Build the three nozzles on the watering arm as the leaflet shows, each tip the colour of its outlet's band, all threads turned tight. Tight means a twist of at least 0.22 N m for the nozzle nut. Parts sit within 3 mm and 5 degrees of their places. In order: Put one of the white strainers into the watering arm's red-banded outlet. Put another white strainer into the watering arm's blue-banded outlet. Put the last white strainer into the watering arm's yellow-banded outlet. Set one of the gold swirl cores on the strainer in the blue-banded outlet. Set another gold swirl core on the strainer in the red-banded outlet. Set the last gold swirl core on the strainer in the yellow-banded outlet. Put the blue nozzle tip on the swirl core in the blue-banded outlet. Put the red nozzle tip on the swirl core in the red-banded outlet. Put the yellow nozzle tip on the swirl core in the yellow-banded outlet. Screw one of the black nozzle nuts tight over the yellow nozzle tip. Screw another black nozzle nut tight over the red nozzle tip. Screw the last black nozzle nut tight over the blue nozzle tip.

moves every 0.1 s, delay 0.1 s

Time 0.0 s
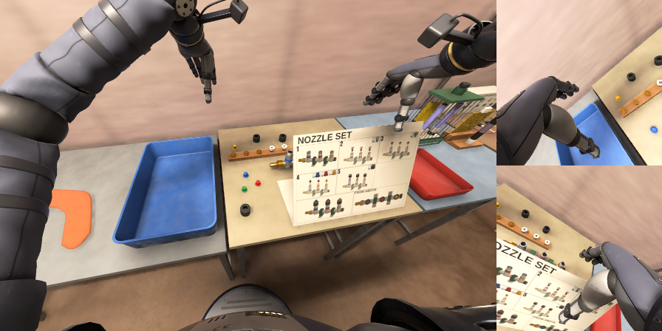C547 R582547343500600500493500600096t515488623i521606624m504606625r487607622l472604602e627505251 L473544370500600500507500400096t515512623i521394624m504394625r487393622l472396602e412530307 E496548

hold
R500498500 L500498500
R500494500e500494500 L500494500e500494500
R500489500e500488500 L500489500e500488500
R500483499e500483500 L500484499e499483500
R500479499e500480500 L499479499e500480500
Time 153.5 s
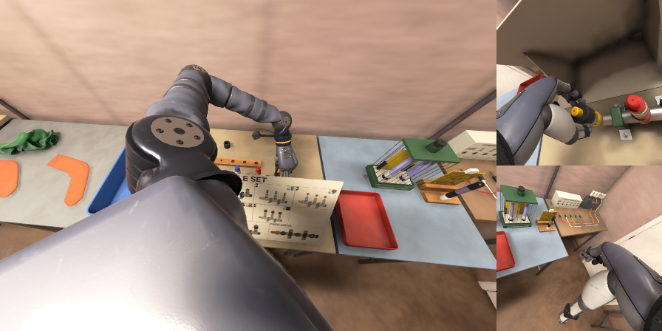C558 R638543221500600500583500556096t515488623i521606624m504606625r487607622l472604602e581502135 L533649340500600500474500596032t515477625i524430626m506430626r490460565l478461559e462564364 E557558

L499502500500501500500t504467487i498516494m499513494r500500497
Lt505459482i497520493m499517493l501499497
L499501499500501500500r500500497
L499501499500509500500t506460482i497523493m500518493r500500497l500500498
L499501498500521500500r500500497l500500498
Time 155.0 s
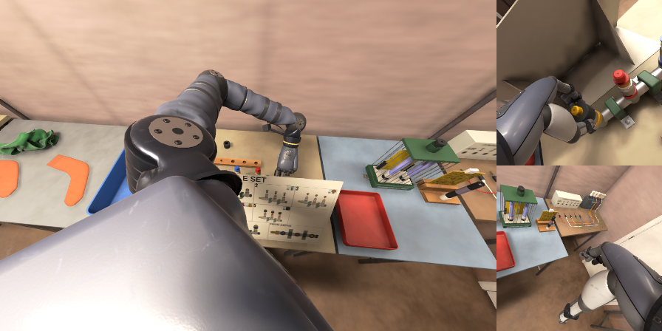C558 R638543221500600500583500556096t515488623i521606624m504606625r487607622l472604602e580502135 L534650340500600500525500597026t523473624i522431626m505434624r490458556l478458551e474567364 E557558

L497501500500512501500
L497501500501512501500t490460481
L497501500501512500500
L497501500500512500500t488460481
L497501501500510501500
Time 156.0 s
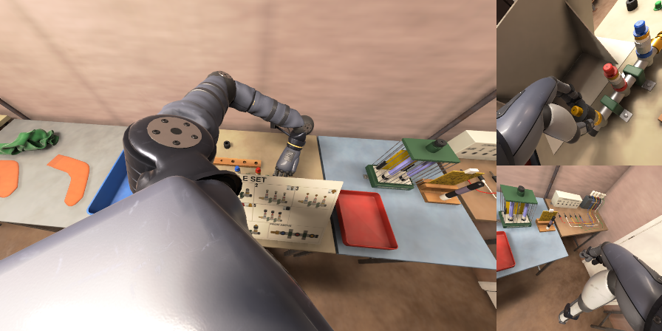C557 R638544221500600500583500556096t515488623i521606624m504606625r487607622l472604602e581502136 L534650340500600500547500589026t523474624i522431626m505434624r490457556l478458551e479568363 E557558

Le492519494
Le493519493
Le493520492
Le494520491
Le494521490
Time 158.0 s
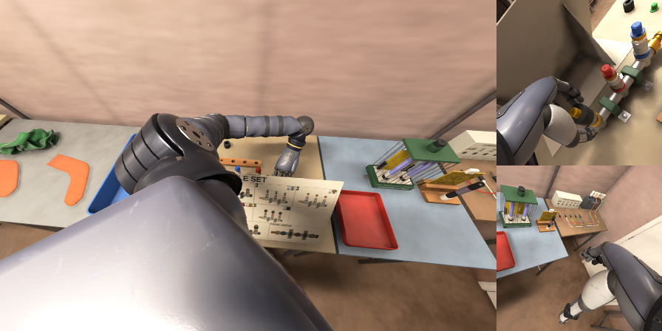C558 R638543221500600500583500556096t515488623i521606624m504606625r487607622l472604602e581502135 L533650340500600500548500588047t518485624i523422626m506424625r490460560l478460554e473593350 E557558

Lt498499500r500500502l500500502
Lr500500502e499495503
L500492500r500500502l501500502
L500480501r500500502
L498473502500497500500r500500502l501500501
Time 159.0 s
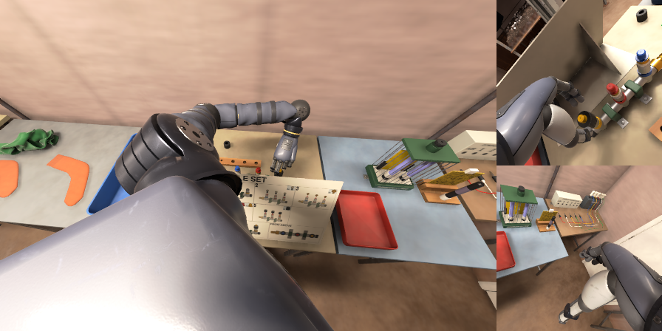C558 R638543221500600500583500556096t515488623i521606624m504606625r487607622l472604602e581502135 L528637344500600501533500594047t515484624i523422626m506423625r490460566l478461560e464586355 E557558

L477500521499481500500
L478500521500481500500
L478501520500481500500
L478502520500481500500
L477504520500481500500
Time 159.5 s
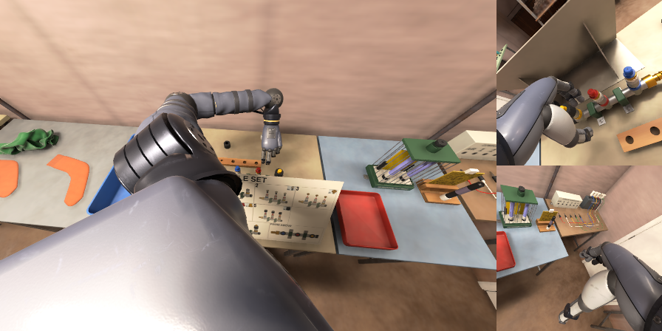C558 R638543221500600500583500556096t515488623i521606624m504606625r487607622l472604602e581502135 L515637356500600500494500600047t515484624i523422626m506423625r490460566l478461560e444575355 E557558

L478505520500481500500
L478506520500482500500
L478508520500482500500
L479509520501481500500
L479510519501481500500
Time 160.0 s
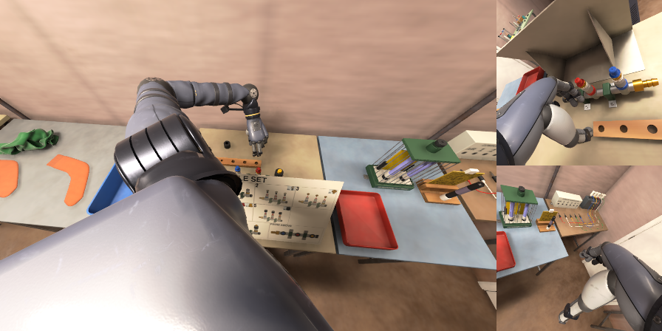C558 R638543221500600500583500556096t515488623i521606624m504606625r487607622l472604602e581502135 L504640366500600500463500593047t515484624i523422626m506423625r490460566l478461560e435566354 E557558

L479510519500481500500
L479511519500481499500
L479510520500481499500
L478510519500482500500
L479511519500482500500
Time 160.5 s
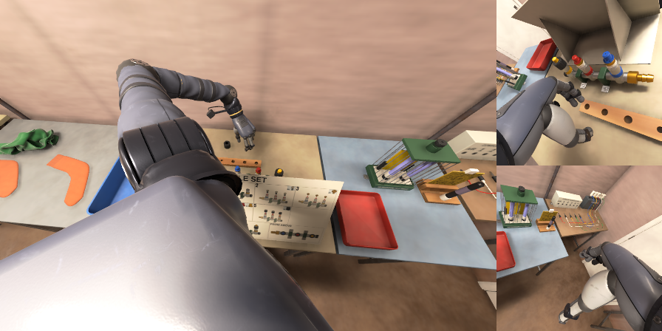C558 R638543221500600500583500556096t515488623i521606624m504606625r487607622l472604602e581502135 L493645376500600500432500574047t515484624i523422626m506423625r490460566l478461560e430555354 E557558

L479511519501481500500
L479511519501481500500
L479510519500481501500
L479511519500481500500
L479511519500481500500
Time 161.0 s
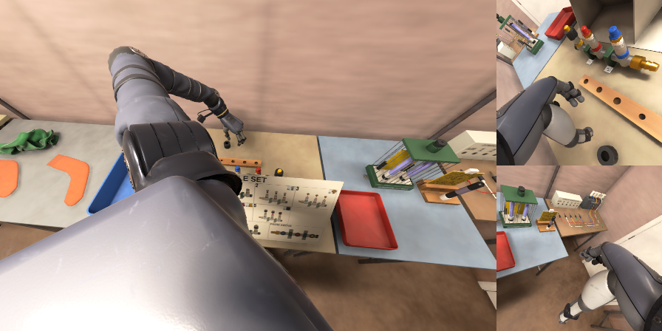C558 R638543221500600500583500556096t515488623i521606624m504606625r487607622l472604602e581502135 L481651387500600500411500546047t515484624i523422626m506423625r490460566l478461560e430549354 E557558

L480513518500481500500
L481515517500482500500
L484517514500483500500e492518492
L489518510500484500500e490521489
L493515506500489500500e493518491
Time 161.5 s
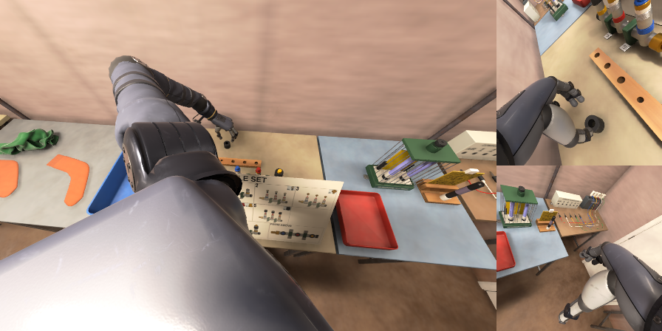C558 R638543221500600500583500556096t515488623i521606624m504606625r487607622l472604602e581502135 L471658396500600500401500513047t515484624i523422626m506423625r490460566l478461560e428554352 E557558

L497507503501495500500e497508496
Le499500499
hold
hold
L502503500
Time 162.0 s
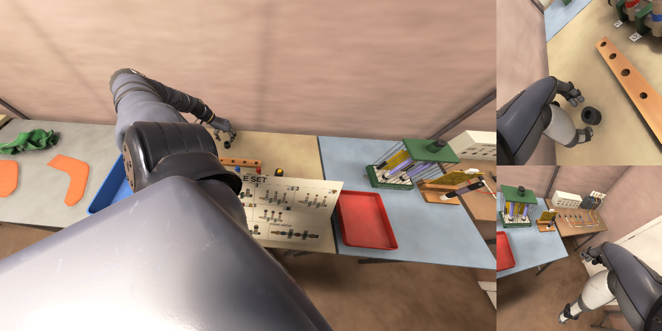C558 R638543221500600500583500556096t515488623i521606624m504606625r487607622l472604602e581502135 L469662398500600500400500502047t515484624i523422626m506423625r490460566l478461560e426559350 E557558

L503510500e499518495
L504515500e498525490
L503517500e501527491
L502515500e502522493
L501511499e502516495
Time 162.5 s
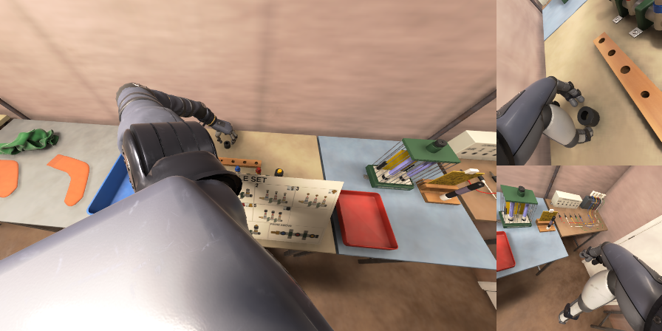C558 R638543221500600500583500556096t515488623i521606624m504606625r487607622l472604602e581502135 L471668398500600500400500502047t515484624i523422626m506423625r490460566l478461560e426568347 E557558

L500505499e501509498
L500501500
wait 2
Lt500499500i500501500
Lt500495500i500505500m500505500
Li500505500
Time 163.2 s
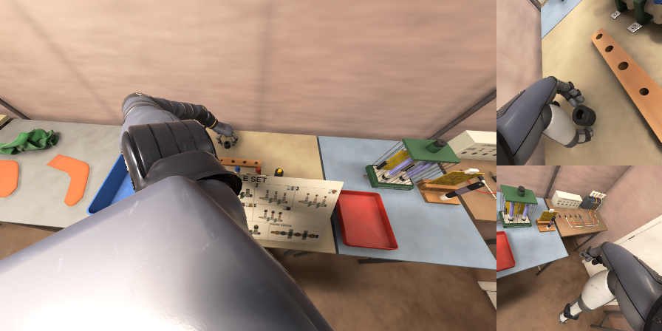C558 R638543221500600500583500556096t515488623i521606624m504606625r487607622l472604602e581502135 L471671398500600500400500502046t515484624i523422626m506423625r490460566l478461560e426572345 E557558

Lt500495500i500506500m500505500
Lt500496500i500506500m500505500
Lt500496500i500506500m500504500
Lt500496500i500506500m500505500
Lt500501500i500501500m500505500
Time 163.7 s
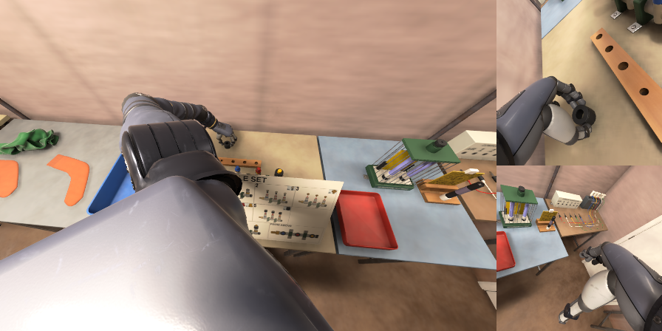C558 R638543221500600500583500556096t515488623i521606624m504606625r487607622l472604602e581502135 L471671398500600500400500502032t515478624i523431626m506430625r490460566l478461560e426572345 E557558

Lt500496499i500503499m500501499
Lt501488497i499506498m500503498r500500498l501500498
Lt501482496i499507498m500504498r500500497
L500498500t502484497i499507498m500505498r500500497l501499497
L500494500i499508498m500506498r500500497
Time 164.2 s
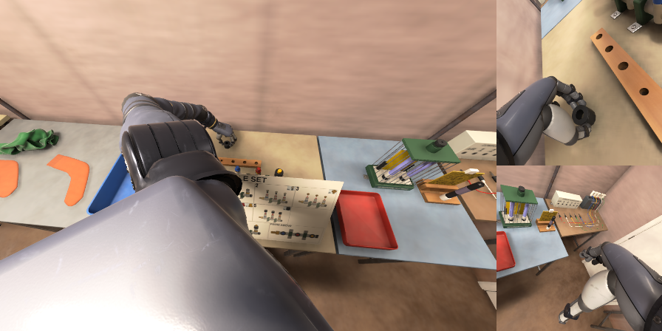C558 R638543221500600500583500556096t515488623i521606624m504606625r487607622l472604602e581502135 L471671398500600500400500502029t515477624i524433626m506432625r490460564l479461558e426572345 E557558

L501488499500501500500i499509498m500507498r500500497l501500498e494492499
L501481497500502500500r500500497l500500498e491487499
L506474490500504500500t502484496r500500497l500500498e488480499
L514470481500507500500l500500498e484478494
L520470472500509500500i499509498r500499497l500499498e483483491
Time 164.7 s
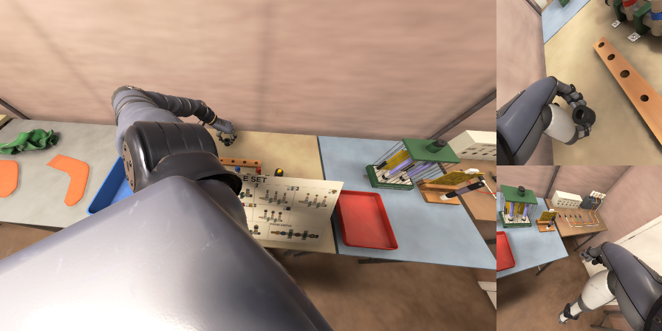C558 R638543221500600500583500556096t515488623i521606624m504606625r487607622l472604602e581502135 L472663396500600500400500505029t515476624i524433626m506432625r490460560l479460554e422566345 E557558

L523471467499509500500t502483496i499510497m500507498l500499498e482493485
L525473465499509500500e483502482
L525473465500509500500e486509482
L525474465500509500500r500499499l500499499e489512483
L525474465500509500500e493518484
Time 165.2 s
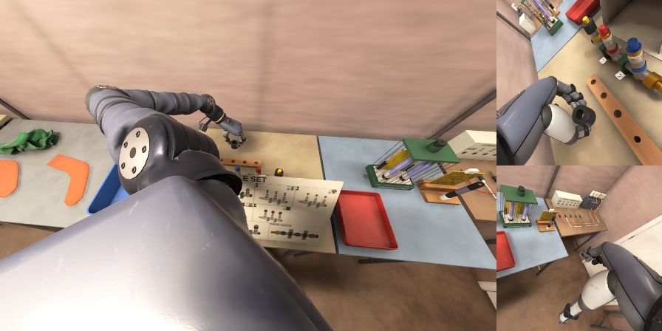C558 R638543221500600500583500556096t515488623i521606624m504606625r487607622l472604602e581502135 L484648379500600500403500522029t515476624i524433625m506432625r490459557l478459552e413563337 E557558

L525475465500509499500e496521485
L526476464499509499500r499498499e500521489
L527479463499510500500e504512498
L527483462500510500500e505499507
L527487463500509500500
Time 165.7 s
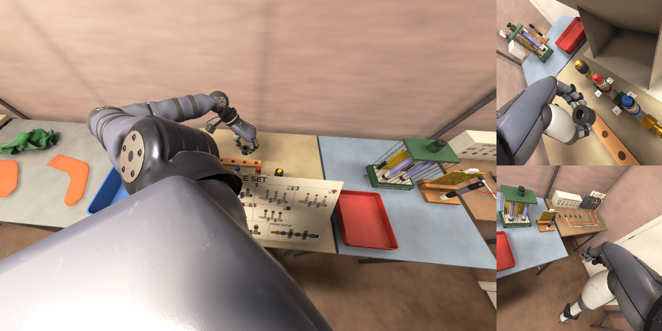C558 R638543221500600500583500556096t515488623i521606624m504606625r487607622l472604602e581502135 L499635360500600500408500539029t515476624i524433625m506432625r490457556l478458551e412572331 E557558

L526491464499508500500
L521497471499507499500
L514503479499505499500
L508505488
L503503495500501500500
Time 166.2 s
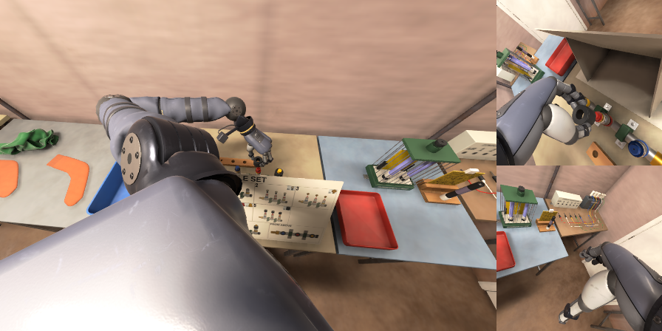C558 R638543221500600500583500556096t515488623i521606624m504606625r487607622l472604602e581502135 L510631343500600500414500551029t515476624i524433625m506432625r490457556l478458551e416568339 E557558

hold
hold
hold
L500505500
L499511501e502499502
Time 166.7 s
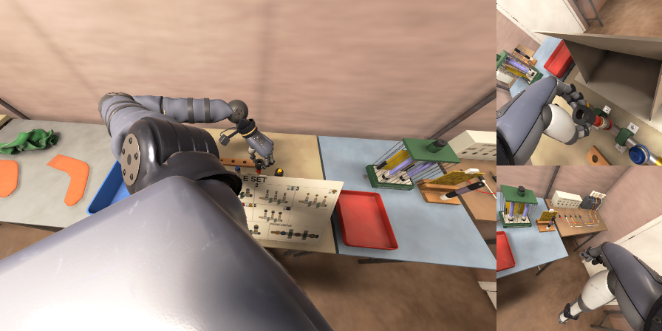C558 R638543221500600500583500556096t515488623i521606624m504606625r487607622l472604602e581502135 L511633341500600500415500552029t515476624i524433625m506432625r490457556l478458551e417568340 E557558

L499515501t503483496e502498503
L500517500e503502502
L500516500e503504501
L500514500e503504501
L500512500e503504501
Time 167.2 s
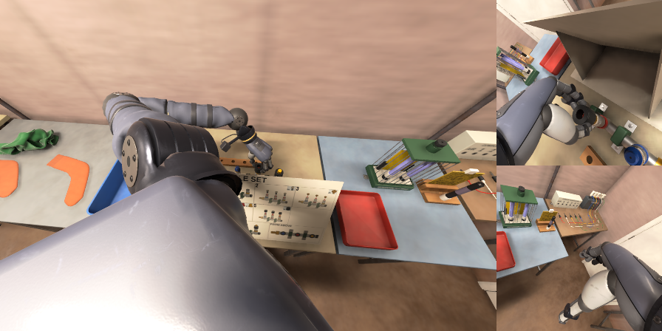C558 R638543221500600500583500556096t515488623i521606624m504606625r487607622l472604602e581502135 L511641342500600500415500552029t516476624i524433625m506432625r490457556l478458551e419569341 E557558

L500510500e502504500
L500509500e501504499
L500508500e501504499
L500506500e501504499
L500505500e501503500
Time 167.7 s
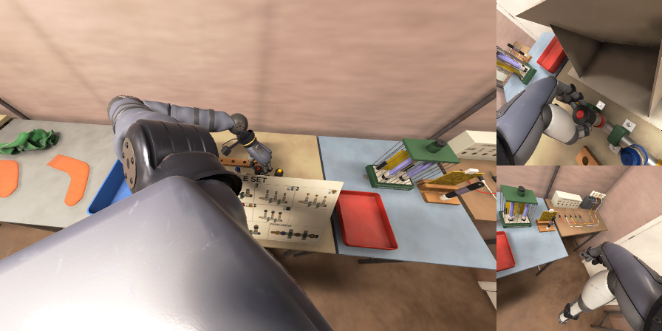C558 R638544221500600500583500556096t515488623i521606624m504606625r487607622l472604602e581502135 L511646342500600500415500552029t516476624i524433625m506432625r490457556l478458551e420571341 E557558

hold
hold
hold
hold
L500500500500507500500
L500500501500516500500
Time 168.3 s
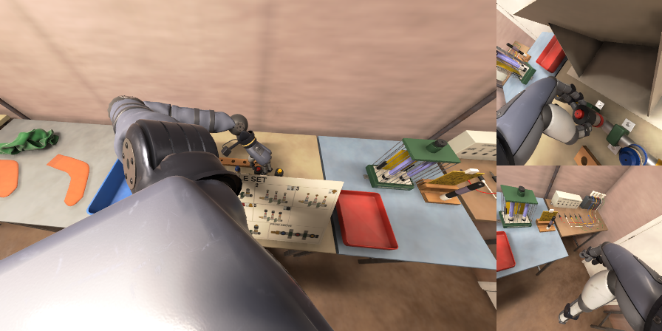C558 R638543221500600500583500556096t515488623i521606624m504606625r487607622l472604602e581502135 L511646342500600500415500552028t516477624i525433625m506433625r490457556l478458551e420571341 E557558

L500500501500524500500
L500500500500530500500
L500501500500538500500
L500501500500546500500
L500500500500549501500
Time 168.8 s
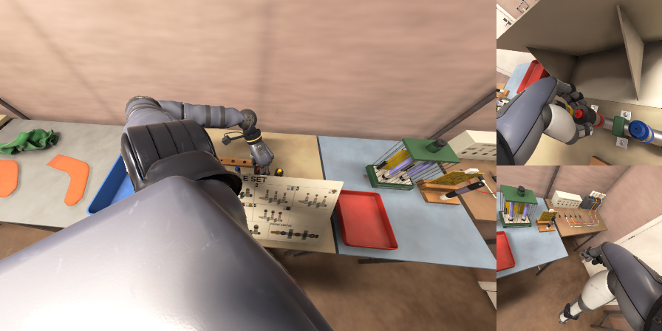C558 R638543221500600500583500556096t515488623i521606624m504606625r487607622l472604602e581502135 L511646342501600500449500586029t517476624i525433625m506433625r490457556l478458551e429576346 E557558

L500500501500550501500
L500501501500550501500
L500500500500550500500e536511508
L501500500500550500500t499483496e534495515
L501501501501549500500e533483520
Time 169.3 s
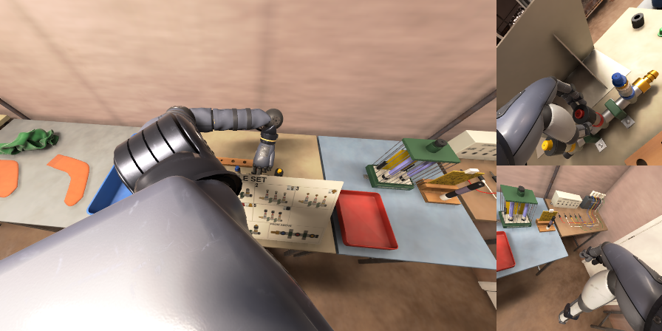C558 R638543221500600500583500556096t515488623i521606624m504606625r487607622l472604602e581502135 L511646342500600500538500593029t517476624i525432625m506433625r490457556l478458551e448586351 E557558

L501500501501549500500e531478520
L501500500500550500500e529477517
L501501500500550500500e528476515
L501501500500549500500e526475513
L501500500500549500500e525473512
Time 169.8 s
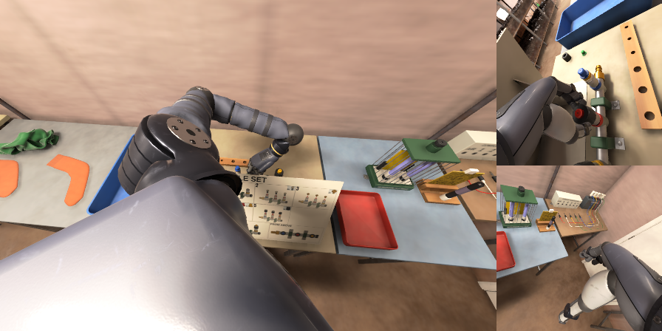C558 R638543221500600500583500556096t515488623i521606624m504606625r487607622l472604602e581502135 L511647342500600500597500525028t516475624i525432625m506432625r490457556l478458551e465575360 E557558

L500500500500547500500e522473510
L500500500500530499500
hold
L500500500500501500500
hold
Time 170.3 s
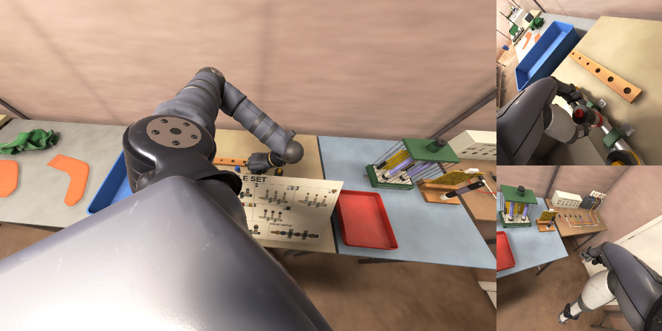C558 R638543221500600500583500556096t515488623i521606624m504606625r487607622l472604602e581502136 L511646342500600500593500464028t515476624i525433625m506432625r490457556l478458551e472565364 E557558

Lt502488497i498508498m500506498e503498500
Lt501496499i499503499m500502499
Lt500501500i500499500m500499500e504495501
L500500500500499500500t500502500i501498500m500498500
L500500500500495500500t500503500i500497500m500497500e503496501
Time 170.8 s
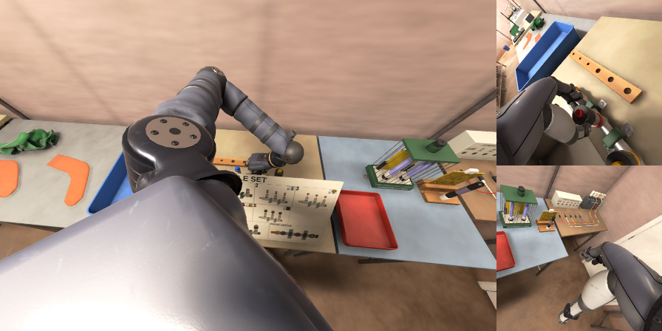C558 R638543221500600500583500556096t515488623i521606624m504606625r487607622l472604602e581502135 L511647342500600500593500464032t515477624i524431625m506431625r490457556l478458551e474564365 E557558

L500500500500478500500i500497500m500497500e500497501
L500500500500460500500i500497500r500501501l500500501
L500500500500451499500i500498500r500502504l501502503
L500500500500449499500i499499500r500501503l500501503
L500500500499449500500r500501506l501502505
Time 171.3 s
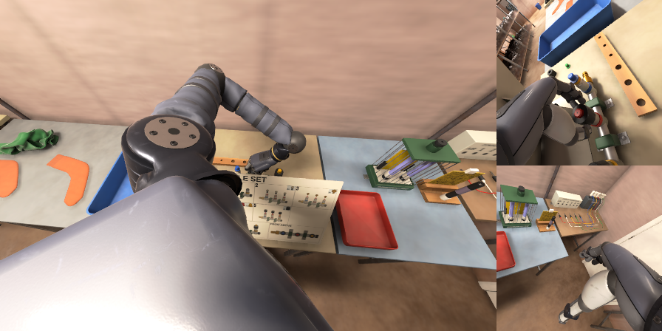C558 R638543221500600500583500556096t515488623i521606624m504606625r487607622l472604602e581502135 L511646342500600501599500514037t515480624i525427625m506427625r490458557l478459552e471563365 E557558

L499500500499450500500t500499500l500500503
L499500500500450500500r500500504l500500503
L500500500500450500500r500500502l500500502
L500500500500450499500r500500502
L499500500500449499500
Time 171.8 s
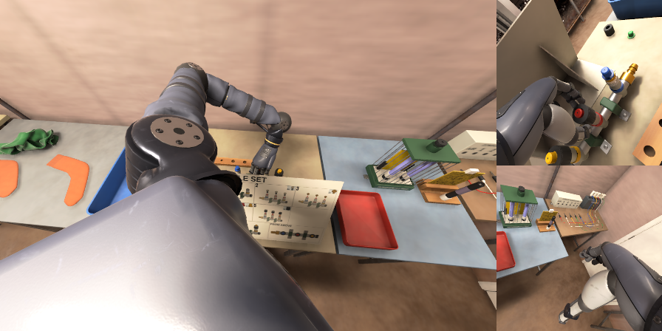C558 R638543221500600500583500556096t515488623i521606624m504606625r487607622l472604602e581502135 L511647342499600500547500589037t515479624i524427625m506427625r490459564l478460558e458562363 E557558

L499499500500449499500r500500501l501500501
L499499499500450499500r500501501
L499500499500450500500
L499500499500450500500l500501501
L500500499500455499500
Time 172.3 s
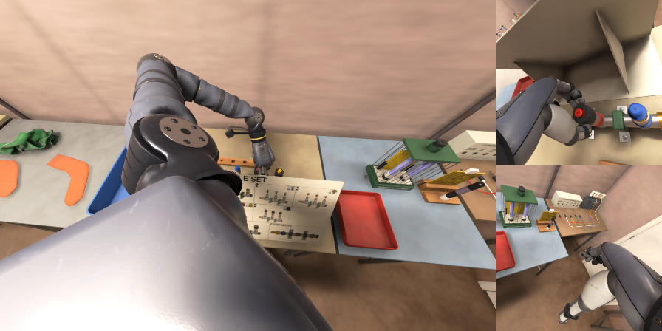C558 R638543221500600500583500556096t515488623i521606624m504606625r487607622l472604602e581502135 L511646342499600500455500589037t515479624i524427625m506427625r490460566l479460559e439554359 E557558

L500500499500460499500
L499500498500469499500
L499500498500483499500
hold
hold
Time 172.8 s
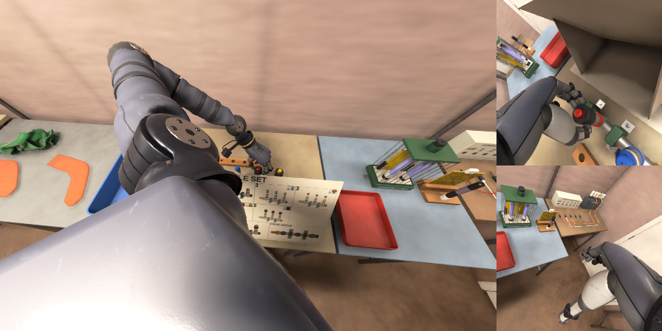C558 R638543221500600500583500556096t515488623i521606624m504606625r487607622l472604602e581502135 L511646342500600500410500544037t515479624i524427625m506427625r490460566l478461560e431547355 E557558

L501501499t500498500i500503500m500502500
L501501499500501500500t500495500i500505500m500505500
Lt500499500i500505500
L500500499500504500500t500501500i500504500m500505500
L500501500500519501500t501493499m500501499l501500499
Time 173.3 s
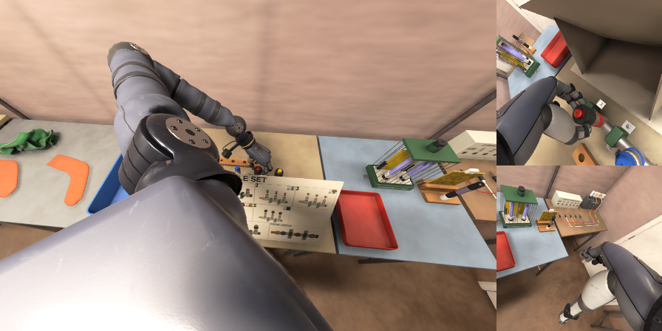C558 R638543221500600500583500556096t515488623i521606624m504606625r487607622l472604602e581502135 L511647342500600500411500545032t514478625i524431626m506431625r490460566l478461560e431547355 E557558

L500501500500534501500t502486497i499505498m500503498r500500497l501500497
L500500500500543500500t502481496i499507498m500506498
L501500500500548499500t500483496m500506498r500500497l501500497e526517511
L501499500500550500500t500483496i499509498m500507498r500500497l501499497
L501499499500551501500
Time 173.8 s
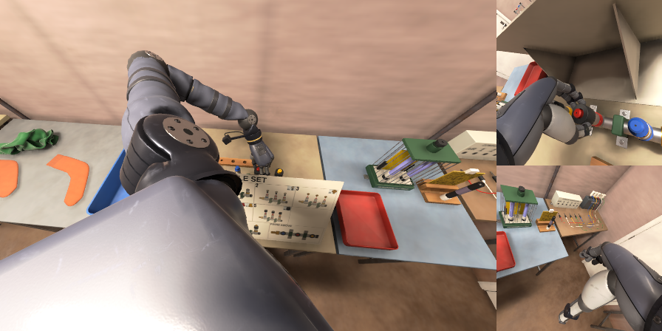C558 R638543221500600500583500556096t515488623i521606624m504606625r487607622l472604602e581502135 L511647342501600500461500592029t516476624i524431625m506432625r490460563l479461556e442555360 E557558

L501500499500552501500r500500497l500500498
L501500500500552500500t499483496r500499497l500500498
L500500500500551500500e535511506
L500500500501551500500r500499498l500499498
L501500500501551500500
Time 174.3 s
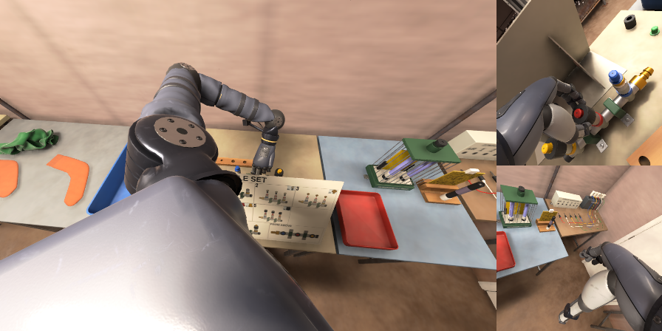C558 R638543221500600500583500556096t515488623i521606624m504606625r487607622l472604602e581502135 L511647342501600499544500590029t516476624i524432625m506432625r490460559l479460553e457562363 E557558

L501500499501551501500
L501500500501552501500r500499499l500499499
L500500500501552500500e521501501
L500500500501551500500
L501500500501551500500r499499499e515494502
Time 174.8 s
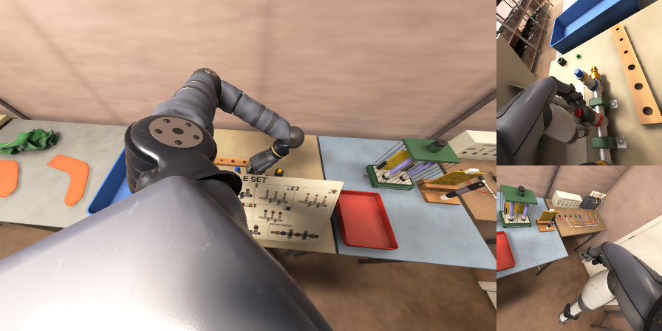C558 R638543221500600500583500556096t515488623i521606624m504606625r487607622l472604602e581502135 L511647342500600500599500516029t515475624i524432625m506432625r490459557l478459551e470566364 E557558

L501500500500538500500
L501499500500517500500e506495501
hold
hold
hold
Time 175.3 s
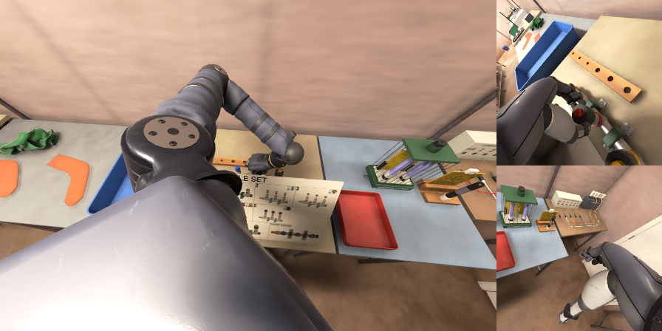C558 R638543221500600500583500556096t515488623i521606624m504606625r487607622l472604602e581502135 L511647342500600500593500464029t515475624i524432625m506432625r490458556l478459551e475564364 E557558

hold
Lt500489497i499506498m500506498
Lt500497500i500502500m500502500
Lt500501500i500499500m500499500
L500499500500496500500t500502500i500498500m500498500
L500500500500478500500t500503500i500497500m500497500
L500500500500460500500
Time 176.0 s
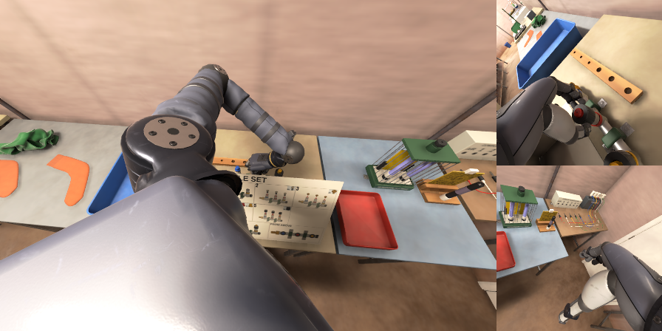C558 R638543221500600500583500556096t515488623i521606624m504606625r487607622l472604602e581502135 L511647342500600500597500477034t515478624i524428626m506428626r490458556l478459551e474564365 E557558

L499500500500451500500
L499500500500449500500r500501501l500501501e483496501
L499500500499449500500r500502503l500501504
L500500500500449499500r500501506l500501503
L499500500500449499500l501501506
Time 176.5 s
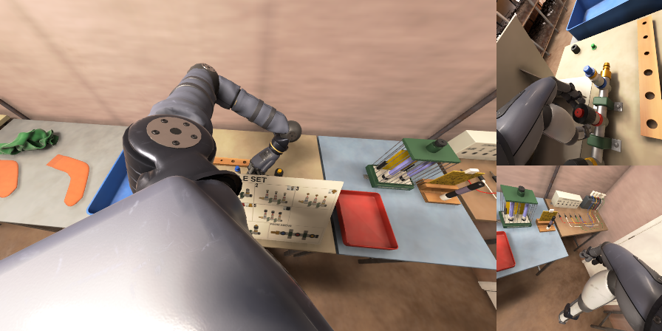C558 R638543221500600500583500556096t515488623i521606624m504606625r487607622l472604602e581502135 L511647342500600500582500558037t515479625i524427626m506427626r490460559l478460554e468563364 E557558

L499500500500450500500r500500503l501501504
L500500500500450500500r500500502l501501504
L500500500500450499500r500500502e466485495
L499500500500449499500r500500502
L499500500500449499500r500500502
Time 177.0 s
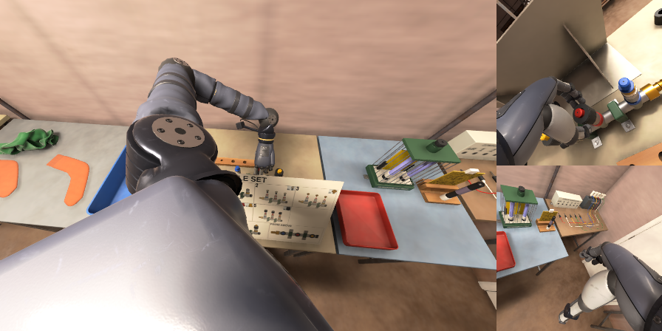C558 R638543221500600500583500556096t515488623i521606624m504606625r487607622l472604602e581502135 L511647342499600500491499600037t515479625i524427626m506427626r490460564l479461559e447557362 E557558

L499500499500450499500
L499499499500451499500
L499500499500454499500
L499501499500457500500
L500500499500468500500
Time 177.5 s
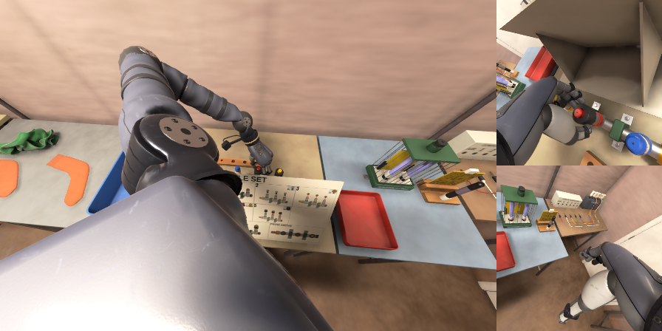C558 R638543221500600500583500556096t515488623i521606624m504606625r487607622l472604602e581502135 L511647342499600500417499556037t515479625i524427626m506427626r490460565l479461560e433549356 E557558

L500499499500485499500
L500500499
hold
hold
Lt500494500i500506500m500506500
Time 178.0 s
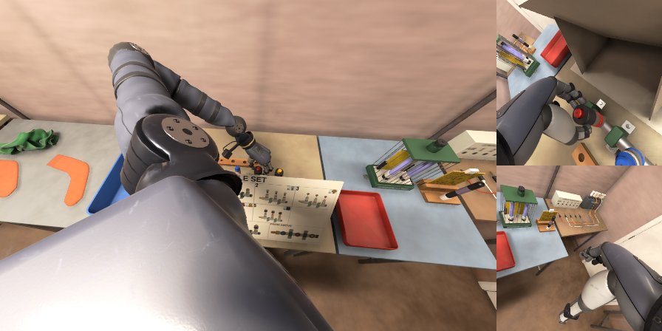C558 R638543221500600500583500556096t515488623i521606624m504606625r487607622l472604602e581502135 L511647342500600500410500544037t515479625i524427626m506427626r490460565l479461560e431547355 E557558

hold
L500500499500501500500t500499500i500506500m500505500
L500500499500504500500t501494499i499502499m500501499
L500500500500518500500t502487497i499505498m500503498r500500498l501499498
L500500500500533500500t502480495i499507498m500506497r500500497
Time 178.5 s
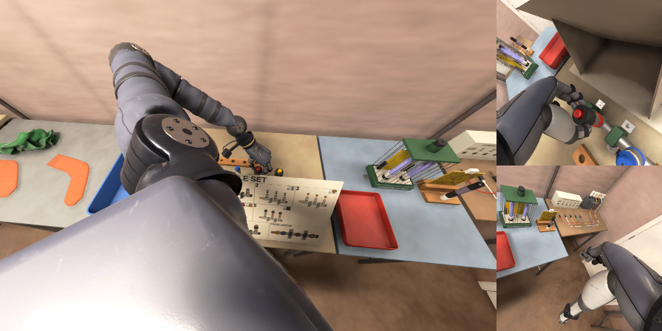C558 R638543221500600500583500556096t515488623i521606624m504606625r487607622l472604602e581502135 L511647342500600500413500549030t515477625i524432626m506432626r490460565l479461559e431547355 E557558

L500500499500543500500t501482495i499508498l501500497
L500500499500549500500t501482495i499510497m500508497r500500497l501500497
L501499499500551500500i499510498r500500497e533518512
L501499499500551501500l500500498
L500499499500551501500m500507498r500499497l500500498
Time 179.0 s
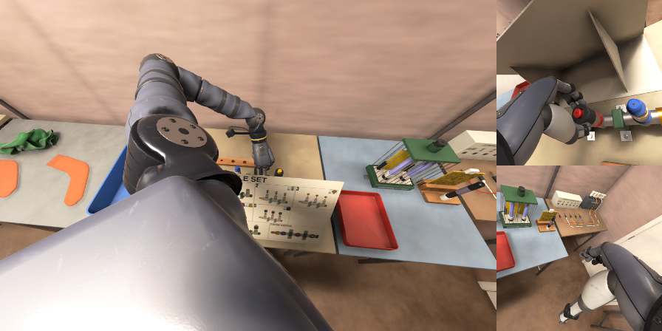C558 R638543221500600500583500556096t515488623i521606624m504606625r487607622l472604602e581502135 L511647341501600500479500598028t515476624i524432625m506432625r490460561l479460555e442555360 E557558

L500499499500551500500e537513508
L500500499500552500500r500499497l500499498
L500500499501552501500
L500499499501551501500
L500499500501551500500t500482495r500499499l500499499e529504502
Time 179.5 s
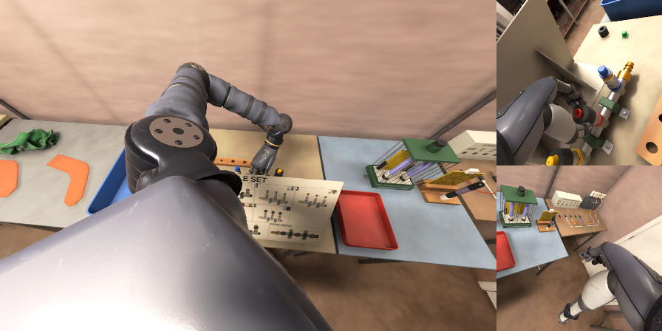C558 R638543221500600500583500556096t515488623i521606624m504606625r487607622l472604602e581502135 L511647341500600499574500567028t516476624i524432626m506433625r490459557l478460552e464563364 E557558

L500500500501551500500
L500500500501551500500
L500499500501551500500
L500499500500551500500
L500500500500538500500e509498500
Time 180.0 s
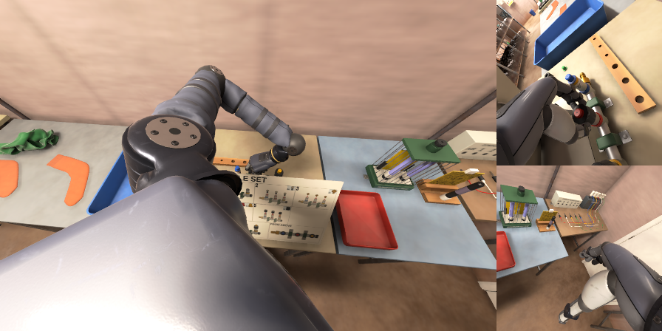C558 R638543221500600500583500556096t515488623i521606624m504606625r487607622l472604602e581502135 L511647342500600500599500488028t515475624i524432626m506432625r490458557l478459552e473564364 E557558

L501499500500517500500
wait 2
Lt500488497i499507498m500506498r500499499
Lt500496500i500502500m500502500r500500499
Lt500501500i500499500m500499500r500501500
L500499500500496500500t500502500i500498500m500498500r500500501
